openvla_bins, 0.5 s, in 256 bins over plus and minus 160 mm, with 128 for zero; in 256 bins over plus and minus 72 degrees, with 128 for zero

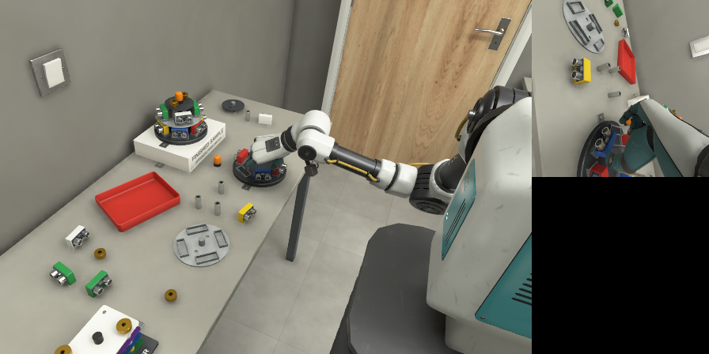R -13 -26 1098, -16 37 91, -98 6 -20, 37, tips 15 11 124, 15 83 126, 6 44 74, -10 40 65, -21 38 58. Base. Camera 737, 7 -78 -63

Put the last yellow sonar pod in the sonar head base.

110 171 60 134 84 93 99 128 128 128 128 128 128 128 128 128 128 128 128 129 129 129 128 128 128
